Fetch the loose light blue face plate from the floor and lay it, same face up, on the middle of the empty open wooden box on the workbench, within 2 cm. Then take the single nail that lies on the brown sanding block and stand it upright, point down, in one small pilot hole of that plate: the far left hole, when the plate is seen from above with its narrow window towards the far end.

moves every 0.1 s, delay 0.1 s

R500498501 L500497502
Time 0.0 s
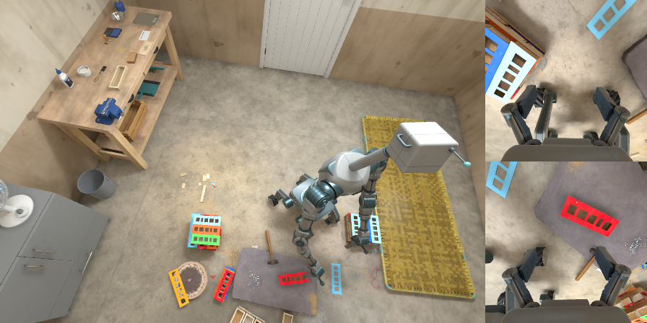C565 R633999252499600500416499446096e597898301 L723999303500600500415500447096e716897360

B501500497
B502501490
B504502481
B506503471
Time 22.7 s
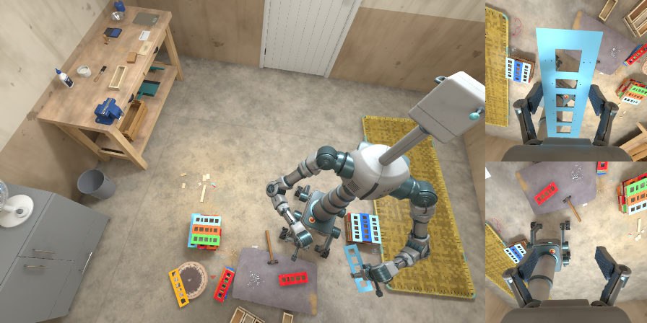C565 R580866287499600500408499540096e553833358 L667866249500600500402500481079e736837280

R501483500e504486499 L501482501e494487504
R501477501e503481499 L500477501e494483503
R500474502e502480498 L500474501e494482502
R500474501e502480498 L501474501e494481501
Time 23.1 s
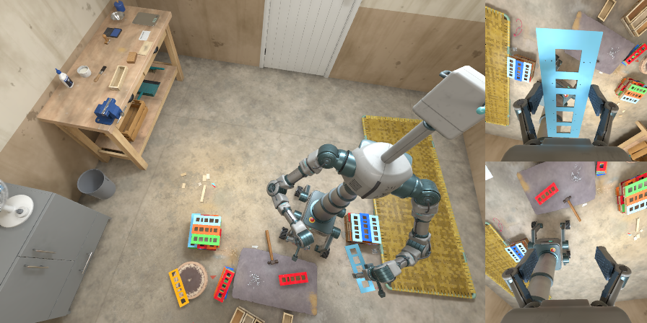C565 R580858287499600500409499540096e554826358 L667858249499600500402499481079e734831281

R501477500e502480498 L501477501e496481501
R501479501e502481499 L500479501e496482501
R501479501e502481499 L500479501e496482501
R501479501e502481499 L501479501e497481501
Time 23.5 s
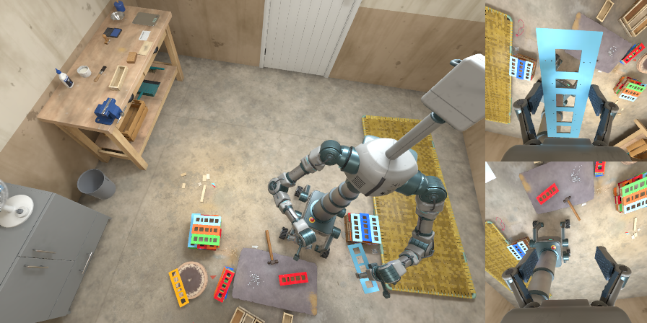C565 R580849287499600500408499540096e554817358 L667848249500600500402500481079e733823282

R500479501e502481499 L501479501e497481501
R500479501e502481499 L501480501e498481500
R501479501e501481498 L501479501e498480499
R501479501e502481498 L501479501e498480499
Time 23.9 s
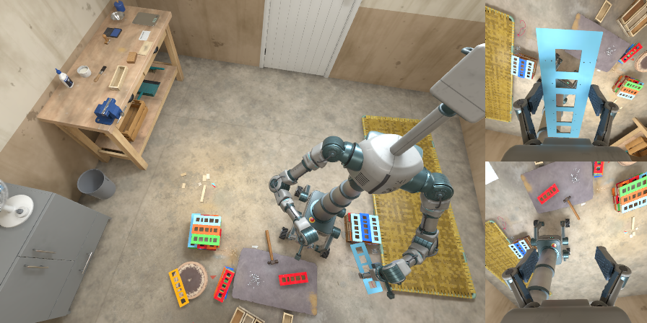C565 R580840287499600500408499540096e555809358 L667840249500600500402500481079e733814283

R500479501e502481499 L500479501e498480499
R500480501e502481499 L500480501e498480499
R501484501e503483500 L500483501e499480500
R501490501e503487500 L501489501e500485501
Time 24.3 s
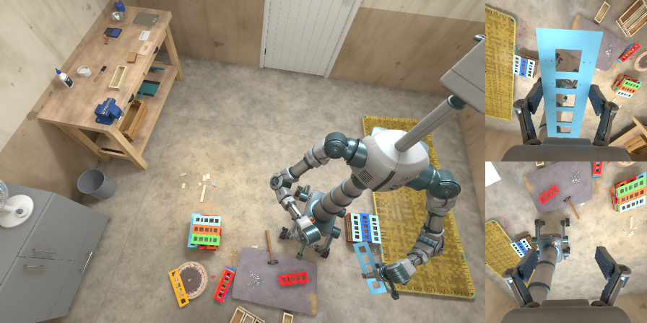C565 R580831287499600500408499540096e556801359 L667831248500600500402500481079e733805283

Re502495500
R500498501
L500498501
hold
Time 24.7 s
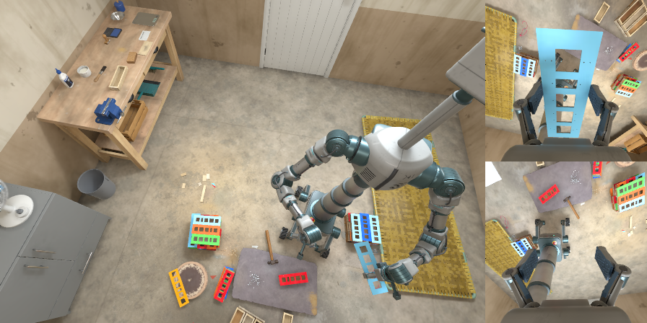C565 R580830287499600500408499540096e556800359 L667830249500600500402500481079e733804284

hold
B499500499
B496497497
B492493494
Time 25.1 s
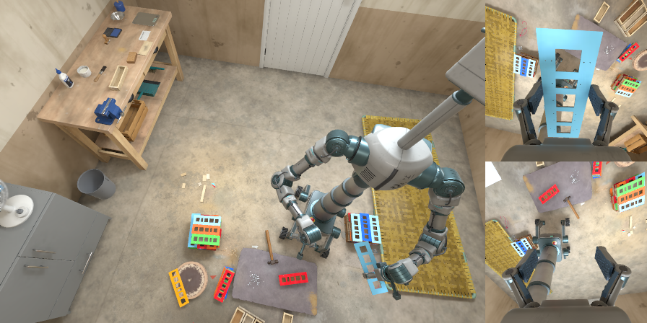C565 R580830288499600500409499541096e556800360 L666830249500600500402500481079e733804284

B487490490
R498498504 B482486485
B476482481
B472479478
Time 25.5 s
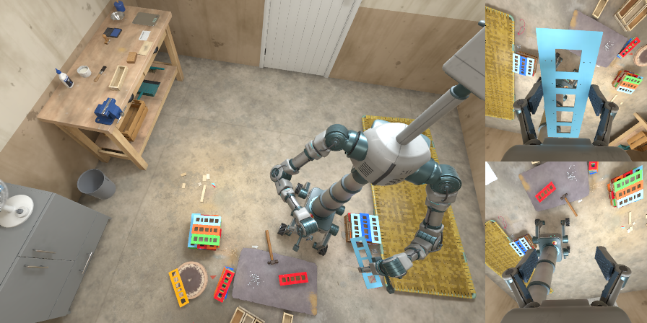C565 R575830301499600500410499545096e554800375 L659830258499600500401499486079e727804291

B468477475
B463474472
B459471469
B456469466
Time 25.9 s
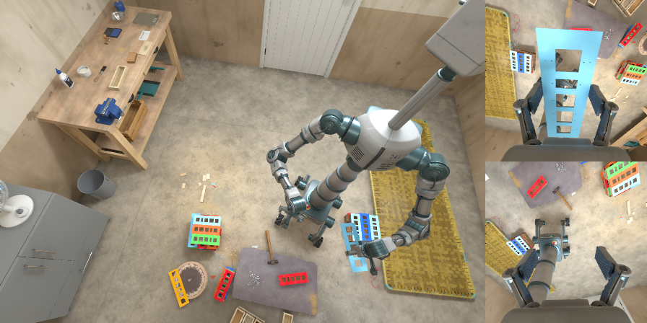C565 R566830328499600500415499552096e551800404 L646830279500600500400500494079e717804305

B453467463
B450464461
B447462459
B445461458
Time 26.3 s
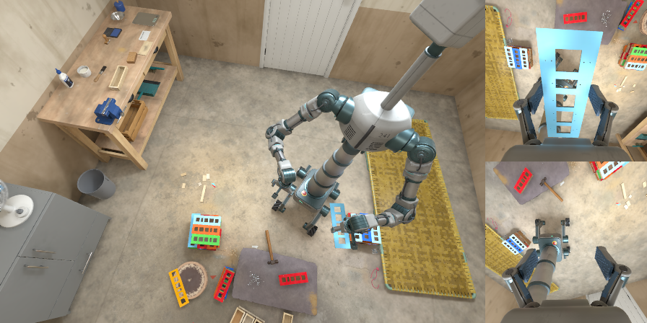C565 R557830367499600500422499562096e552800444 L632830309500600500400500506079e705804326

B443460456
B442460455
B441459455
B441459455
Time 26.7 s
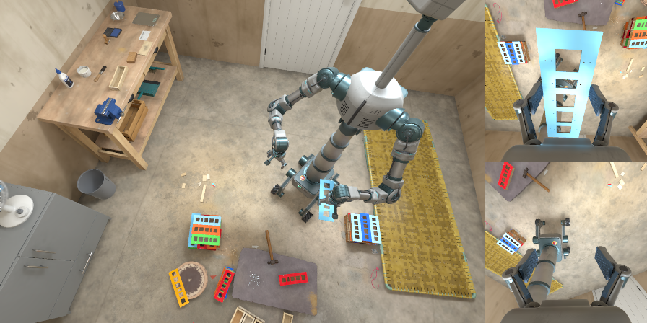C565 R553830413499600500431500572096e559800489 L619830345500600500402500520079e694804352

B442459455
B442460455
B443460456
B445461457
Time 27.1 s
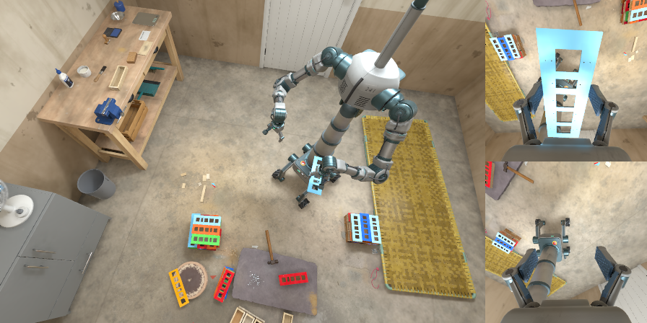C565 R556830460499600500441500581096e572800534 L611830383500600500406500533079e687804379

B447462459
B449464461
B451466463
B455468465
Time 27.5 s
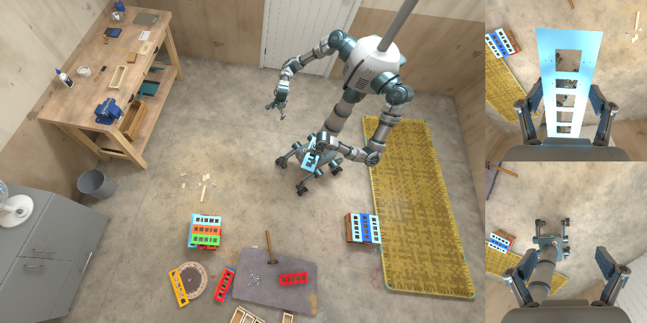C565 R564830500499600500452500588096e589800571 L609830417500600500410500544079e684804404

B459470467
B462473470
B466476474
B471479478
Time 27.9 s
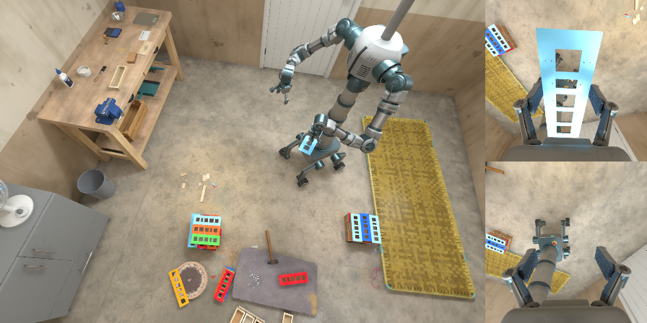C565 R573830530499600500460500592096e605800598 L611830443500600500415500553079e684804423

B476482481
B480485484
B485489488
B490493492
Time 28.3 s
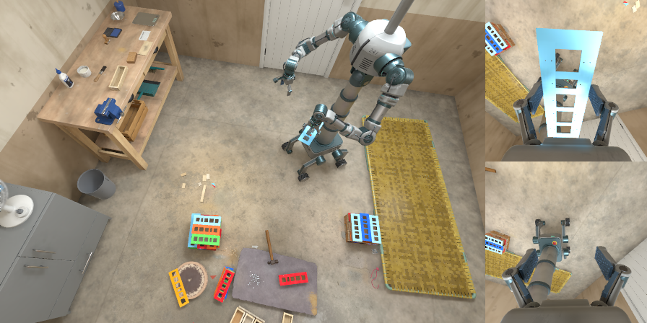C565 R579830545499600500465500594096e614800612 L613830457499600500418500557079e684804433

B495496496
B500499499
B505499499
B509497498
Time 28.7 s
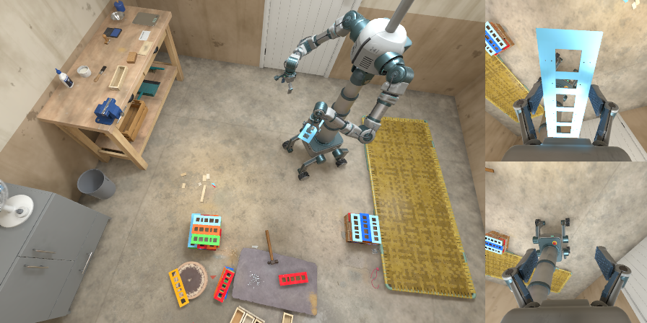C565 R580830547499600500466499594096e615800614 L612830458499600500418499558079e684804434

B513495496
L500498502500500499500 B517494495
B522493494
B526492492
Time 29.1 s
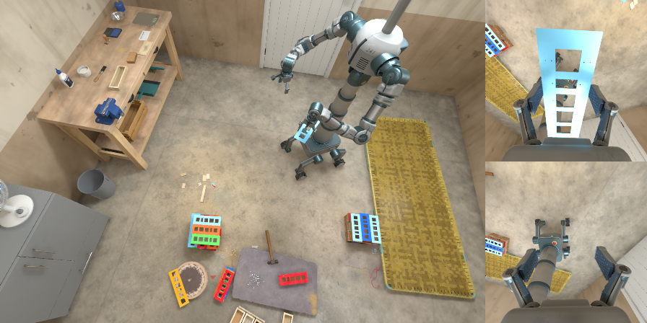C565 R572830548499600500467499594096e608800615 L603830459500600500419500559079e674804434

L499499502 B529490491
B533489490
B537488488
B541486487
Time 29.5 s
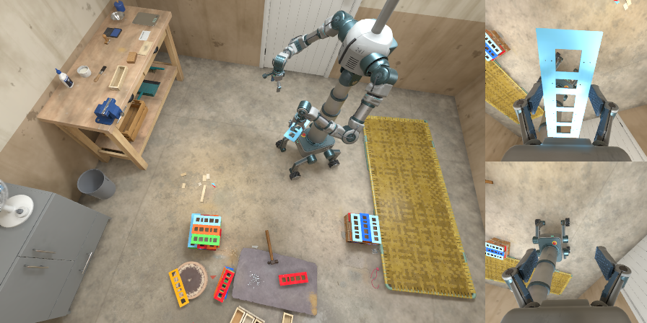C565 R557830552499600500470499595096e595800618 L585830462500600500421500561079e655804435

B544485487
B547484486
B550483484
B553481483
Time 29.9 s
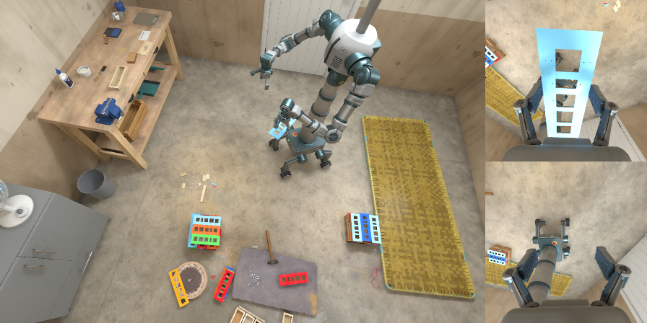C565 R536830558499600501474499597096e577800622 L560830466500600500424500565079e628804436

B556480483
B559480482
B561479481
B562478480
